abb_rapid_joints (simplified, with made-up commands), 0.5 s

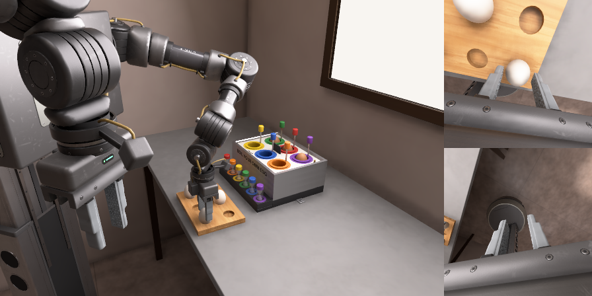R joints 134 43 -125 129 -68 22 -4, 420 -300 1186, 0 0 -100, -9 -100 0, 33. L joints 75 25 -118 116 -64 -27 41, 360 187 854, 0 0 -100, 68 -73 0, 49. Torso joints 856. Base. Camera 668 -573 1459, -28 86 -43, 95 30 -2
T_ROB_R: MoveAbsJ [134.2,42.8,-125.3,129.1,-67.9,22.1,-4.2], v10, fine, tool0;
T_ROB_R: g_MoveTo 32.9;
T_ROB_L: MoveAbsJ [75.1,25.1,-118.2,116.4,-64.2,-27.0,41.2], v10, fine, tool0;
T_ROB_L: g_MoveTo 48.7;
Set_torso [856.3];
Set_base [0.0,0.0,0.0];

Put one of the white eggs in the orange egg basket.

T_ROB_L: MoveAbsJ [75.1,25.2,-118.1,116.4,-64.1,-27.0,41.1], v10, fine, tool0;
T_ROB_L: g_MoveTo 45.8;
